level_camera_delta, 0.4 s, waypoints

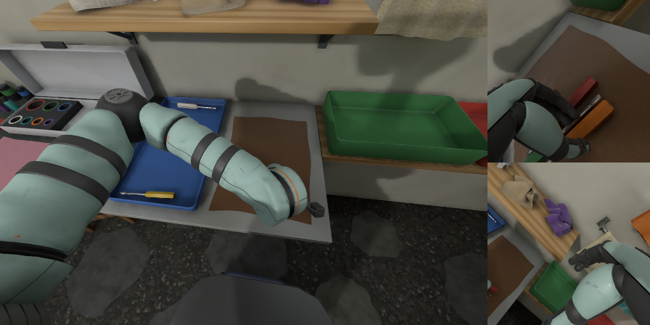R 124 -90 101, 0 100 0, 14 0 99, 81, tips 13 -10 103, 18 89 104, 3 90 105. L 61 428 201, 0 100 0, -10 0 -99, 28, tips 11 -18 105, 18 -58 105, 3 -59 105. Base. Head 9 41. Camera 455, -3 83 55, 100 4 0

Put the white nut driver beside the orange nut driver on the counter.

R500500500500500500500 L500496500500501500503t501500500i500498500m500499500 B500500500 E499500
